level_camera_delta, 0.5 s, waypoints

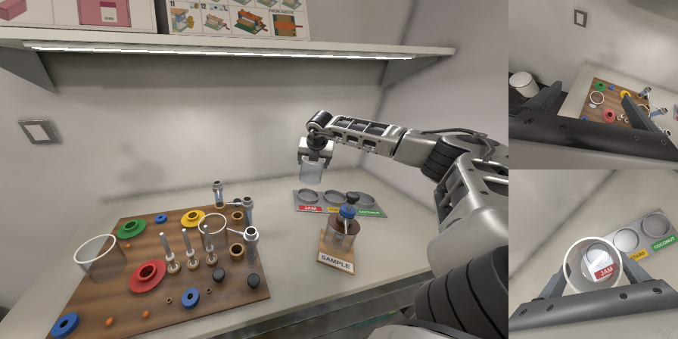R 232 300 602, 19 85 48, 93 0 -36, 87. L -433 61 114, -31 54 78, 93 -1 38, 110. Base. Head -34 29. Camera 1370, 0 48 88, 100 0 0

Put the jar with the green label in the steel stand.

R697537510500536500494 L500500500 B500500500
